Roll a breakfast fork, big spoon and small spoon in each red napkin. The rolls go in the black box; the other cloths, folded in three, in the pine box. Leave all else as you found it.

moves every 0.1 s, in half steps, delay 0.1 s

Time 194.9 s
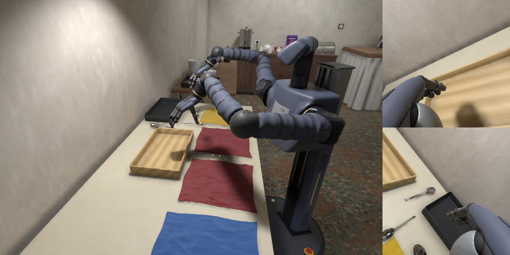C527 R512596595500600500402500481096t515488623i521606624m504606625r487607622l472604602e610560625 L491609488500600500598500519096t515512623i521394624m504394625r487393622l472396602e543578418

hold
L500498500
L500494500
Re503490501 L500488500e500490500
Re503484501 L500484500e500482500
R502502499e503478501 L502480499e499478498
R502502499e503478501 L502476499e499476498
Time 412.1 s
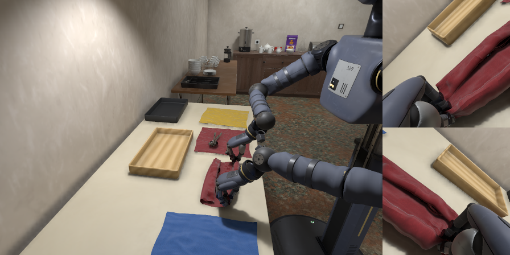C527 R546640456502600500403502522000t514540625i521550626m502548626r488547622l472588610e584586530 L531642403502600500595498468000t514461625i521449626m503452626r487453622l473451609e607576337

R482480509498498489500 L485486507497498490500
R482480509498500489500 L484486505497498490500
R482484509498500492500 L485488507497498490500
R480486510497498490500 L483488506497498490500
R477488509498498489500 L481490507497498490500
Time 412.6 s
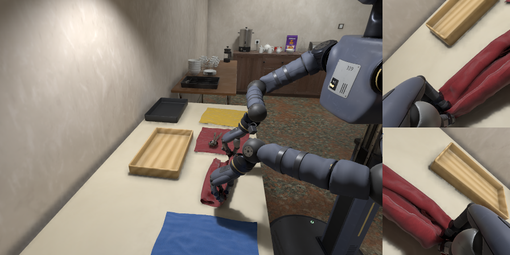C527 R542635458510599498403510521000t514540625i521550626m502548626r488547622l472588610e582583533 L527639404510599497595489470000t514461625i521449626m503452626r487453622l473451609e601575340

R474488511498498489500 L478492506497498490500
R476492510497498488500 L478492506496498489500
R474492511497500488500 L478494506496496489500
R476492510497500488500e488482500 L478494506496496489500
R476494510497498488500 L478496506496498489500
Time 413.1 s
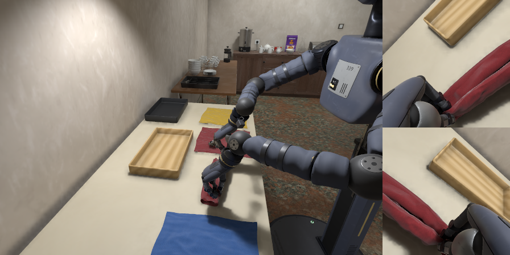C527 R536632461521598496404521520000t514540625i521551626m502548626r488547622l472588610e580580533 L522637406520598494594479472000t514461625i521449626m503452626r487453622l473451609e594574346

R474498511497498488500 L476498507496498489500
R473502509499498487500 L476502507496498486500
R473506509499498487500 L475502506496498486500
R473508509496500486500 L475504506496498486500
R473508509496500486500 L476506507496500486500
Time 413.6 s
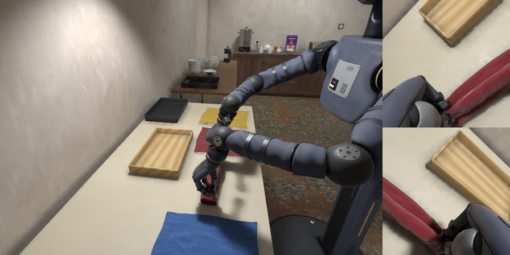C527 R529632463533594494407534517000t514540625i521551626m502548626r488547622l472588610e578577532 L516637408532594491591467475000t514461625i521449626m503452626r487453622l473451609e586573355

R474508511498498485500 L478506506495500484500
R475508508499498487500 L478506506494498487500
R476512507497500488500 L480508505494498487500
R481514507497500488500 L481510504496498486500m502509495
R481514507499500487500 L481508504497498488500
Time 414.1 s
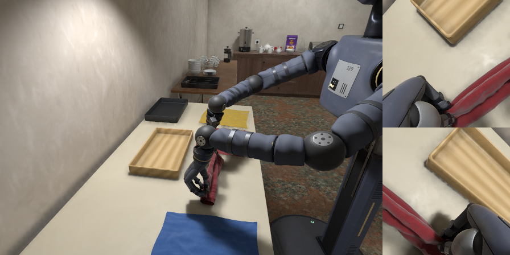C527 R523635465545589492413546516000t514540625i521551626m502548626r488547622l472588610e576575527 L511638409545588488586453478000t514460625i521449626m503452626r487453622l473451609e579572367

R483514506499500487500 L484510505496500489500
R484516505497500488500 L483510503496500489500
R486514504498500489500 L486508504497498490500
R489510504498500492500 L490506503498498492500
R495506503500500496500
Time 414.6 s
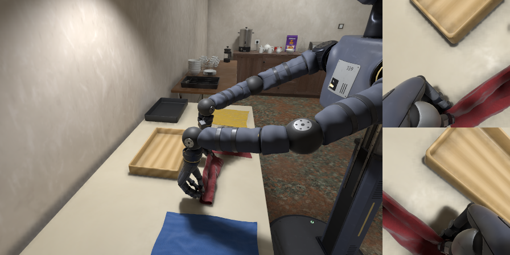C527 R519638466555583490419556515000t514540625i521551626m502548626r488547622l472588610e574574520 L507641410554583487580444480000t514460625i521449626m504452626r487453622l473451609e573569382

R497502502 L497500499499500498500
R500500500500500500500
hold
hold
hold
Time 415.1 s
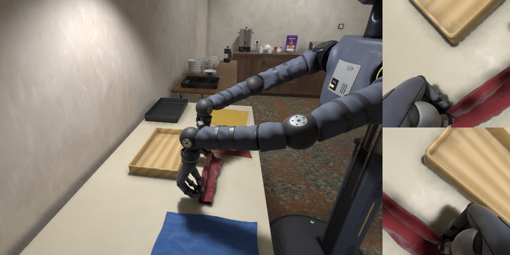C527 R518639466556582490419557514000t514540625i521551626m502548626r488547622l472588610e574574518 L507641410556582486580443480000t514460625i521449626m504452626r487453622l473451609e572568386

R498500501 L500502500
R497502502501500502500 L497502499501500502500
R492504502 L494502501500500504500
R490506503501500502500 L491504501500500504500
R488506503500500504500 L491506501501500506500
R488508503500500504500 L489506502501500506500
